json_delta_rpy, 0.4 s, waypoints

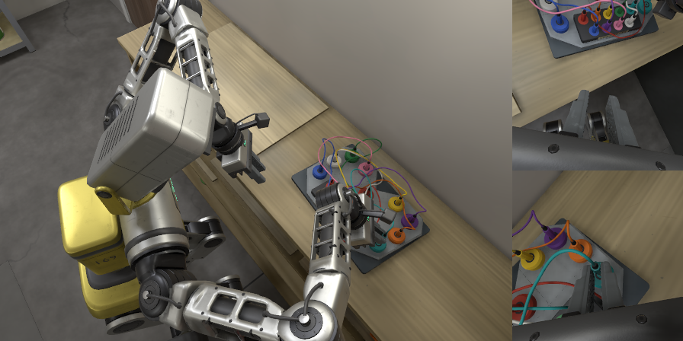R 537 -237 86, 58 -31 -76, -47 -88 0, 10. L 311 -24 184, 42 -27 -86, -36 -92 11, 24. Base. Camera 157 -435 928, 17 48 -86, 94 -35 -1

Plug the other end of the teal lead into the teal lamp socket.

{"right": {"position": {"x": 0.7, "y": 0.8, "z": -9.7}, "grip": 0.00}, "left": {"position": {"x": 0.0, "y": 0.3, "z": 0.0}}}
